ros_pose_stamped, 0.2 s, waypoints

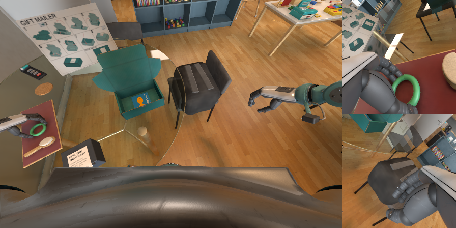R 400 -363 150, 0 0 -100, 82 57 0, 24, tips 15 27 124, 21 66 125, 4 66 125. L 348 671 26, 0 0 -100, -94 34 0, 64, tips 15 -7 125, 21 -85 125, 4 -85 125. Base. Head 0 62. Camera 144 0 564, 47 0 -88, 0 -100 0
right_pose: {position: {x: 0.4002, y: -0.3634, z: 0.1498}, orientation: {x: 0.461, y: 0.887, z: 0.000, w: 0.000}}
right_gripper: {position: 0.0243}
right_thumb: {thumb_x: 0.0154, thumb_y: 0.0270, thumb_z: 0.1242}
right_index: {index_x: 0.0213, index_y: 0.0663, index_z: 0.1250}
right_middle: {middle_x: 0.0039, middle_y: 0.0662, middle_z: 0.1253}
left_pose: {position: {x: 0.3482, y: 0.6705, z: 0.0258}, orientation: {x: -0.573, y: 0.820, z: 0.000, w: 0.002}}
left_gripper: {position: 0.0635}
left_thumb: {thumb_x: 0.0150, thumb_y: -0.0065, thumb_z: 0.1248}
left_index: {index_x: 0.0212, index_y: -0.0850, index_z: 0.1254}
left_middle: {middle_x: 0.0036, middle_y: -0.0851, middle_z: 0.1249}
base: {forward: 0.0000, left: 0.0000, turn_left: 0.000}
head: {pan: -0.001, tilt: 1.080}

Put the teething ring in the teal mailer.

right_pose: {position: {x: 0.4000, y: -0.3632, z: 0.1500}, orientation: {x: 0.461, y: 0.887, z: 0.000, w: 0.000}}
right_gripper: {position: 0.0242}
right_thumb: {thumb_x: 0.0153, thumb_y: 0.0275, thumb_z: 0.1239}
right_index: {index_x: 0.0213, index_y: 0.0667, index_z: 0.1251}
right_middle: {middle_x: 0.0039, middle_y: 0.0662, middle_z: 0.1252}
left_pose: {position: {x: 0.3482, y: 0.6705, z: 0.0259}, orientation: {x: -0.573, y: 0.820, z: 0.000, w: 0.002}}
left_gripper: {position: 0.0486}
left_thumb: {thumb_x: 0.0160, thumb_y: -0.0243, thumb_z: 0.1239}
left_index: {index_x: 0.0211, index_y: -0.0742, index_z: 0.1247}
left_middle: {middle_x: 0.0047, middle_y: -0.0762, middle_z: 0.1240}
base: {forward: 0.0001, left: 0.0000, turn_left: 0.000}
